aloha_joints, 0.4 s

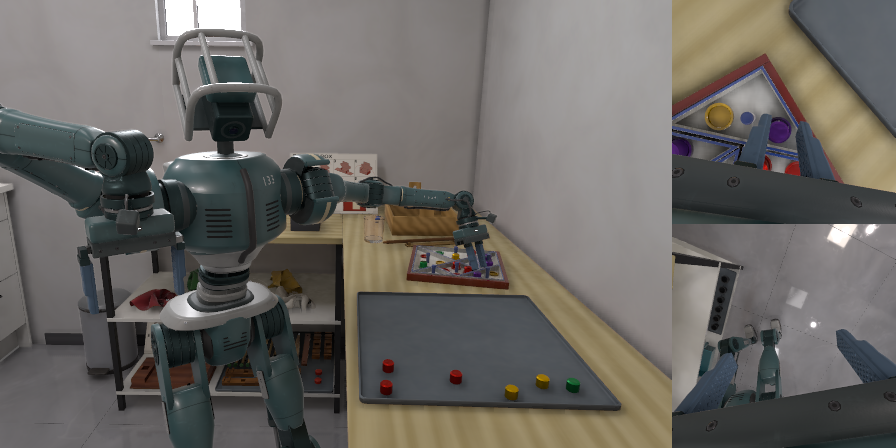R joints -21 128 34 112 -55 83 -141, 382 -291 291, 0 0 -100, 0 -100 0, 110. L joints 116 119 -111 61 -80 72 -61, 173 766 63, 42 -1 -91, -2 -100 0, 29. Torso joints 439. Base. Camera 1091 -431 583, -79 55 -26, 57 82 1
[2.021, 2.077, -1.936, 1.056, -1.393, 1.265, -1.067, 0.26, -0.372, 2.241, 0.594, 1.961, -0.951, 1.450, -2.468, 1.00, 0.439, 0.000, 0.000, 0.000]

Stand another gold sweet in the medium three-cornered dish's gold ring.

[1.938, 2.088, -1.881, 1.419, -1.512, 1.176, -0.584, 0.26, -0.372, 2.241, 0.594, 1.962, -0.951, 1.449, -2.467, 1.00, 0.440, 0.000, 0.000, 0.000]
